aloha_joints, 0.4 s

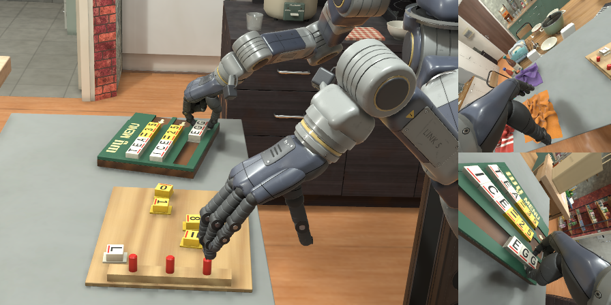R joints 82 52 -109 121 7 -91 54, 394 -320 39, -9 -30 -95, 94 -33 1, 14, tips 15 26 124, 15 65 125, 7 44 63, -10 43 56, -22 42 51. L joints 81 68 -39 81 66 -96 -19, 428 549 248, 0 0 -100, -100 0 0, 96, tips 15 12 123, 21 -106 124, 4 -106 125, -13 -107 122, -28 -104 102. Torso joints 598. Base. Camera 596 1319 716, -15 -90 -41, -99 14 5
[1.415, 1.185, -0.680, 1.415, 1.146, -1.684, -0.340, 1.00, 0.015, 0.012, 0.123, 0.021, -0.106, 0.124, 0.004, -0.106, 0.125, -0.013, -0.107, 0.122, -0.028, -0.104, 0.102, 1.440, 0.899, -1.910, 2.111, 0.117, -1.581, 0.941, 0.14, 0.015, 0.026, 0.124, 0.015, 0.065, 0.125, 0.007, 0.044, 0.063, -0.010, 0.043, 0.056, -0.022, 0.042, 0.051, 0.598, 0.000, 0.000, 0.000]

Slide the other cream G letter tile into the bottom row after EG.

[1.416, 1.185, -0.680, 1.415, 1.146, -1.684, -0.340, 1.00, 0.015, 0.012, 0.123, 0.021, -0.106, 0.124, 0.004, -0.106, 0.125, -0.013, -0.107, 0.122, -0.028, -0.104, 0.102, 1.429, 0.909, -1.912, 2.113, 0.123, -1.584, 0.955, 0.21, 0.015, 0.022, 0.124, 0.015, 0.070, 0.125, 0.007, 0.045, 0.063, -0.011, 0.043, 0.055, -0.021, 0.041, 0.051, 0.598, 0.000, 0.000, 0.000]
